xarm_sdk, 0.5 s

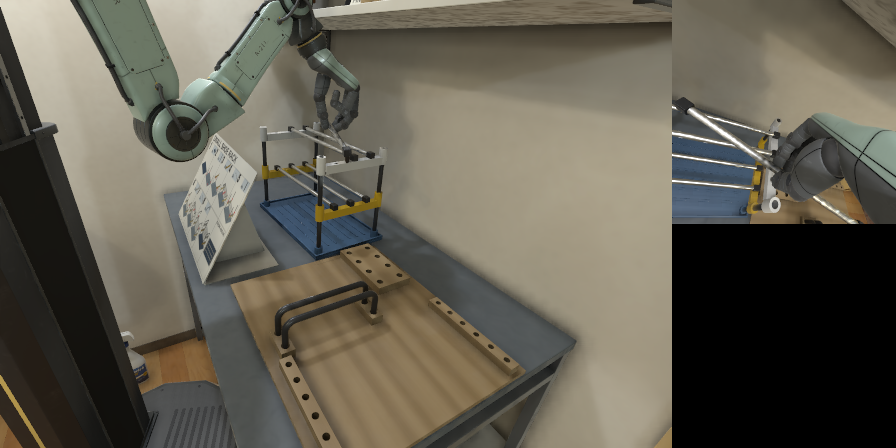R 465 265 359, -11 5 -99, 99 8 -11, 7, tips 20 43 149, 31 68 150, 9 69 150, -13 51 68. Base. Camera 365 -568 524, 13 88 -46, 99 -12 5
arm.set_servo_cartesian([464.9, 265.5, 359.5, -173.9, -3.5, 94.0])
arm.set_gripper_position(48)
arm.move_thumb(19.6, 42.7, 148.7)
arm.move_index(31.2, 68.3, 150.2)
arm.move_middle(8.5, 68.5, 149.8)
arm.move_ring(-13.5, 50.9, 67.9)
base.move(0.0, 0.0, 0.0)

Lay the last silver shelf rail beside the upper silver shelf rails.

arm.set_servo_cartesian([418.3, 373.2, 346.8, -168.9, -1.1, 108.4])
arm.set_gripper_position(0)
arm.move_thumb(21.4, 60.4, 142.8)
arm.move_index(29.2, 58.3, 147.1)
arm.move_middle(7.7, 59.9, 145.9)
arm.move_ring(-13.5, 51.9, 66.8)
base.move(0.2, 0.0, 0.0)
